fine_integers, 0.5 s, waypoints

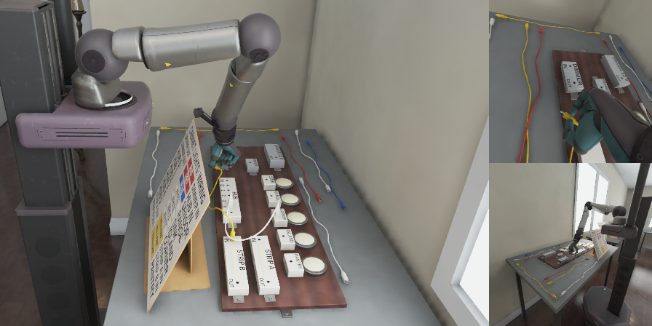R 337 253 846, -33 -4 -94, 56 79 -24, 1, tips 18 34 106, 19 56 107, 7 45 62, -10 43 56, -22 42 51. Base. Camera 259 -981 1510, 12 88 -46, 99 -11 6
33696,25273,84621,-8935,-26803,2151,136,1793,3443,10610,1862,5617,10734,655,4540,6235,-989,4260,5595,-2186,4184,5075,0,0,0

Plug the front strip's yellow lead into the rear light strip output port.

46357,25350,90312,-17759,-22973,2666,79,1821,4074,10327,1959,4988,10436,656,4502,6257,-1004,4268,5588,-2131,4144,5089,-24,37,1
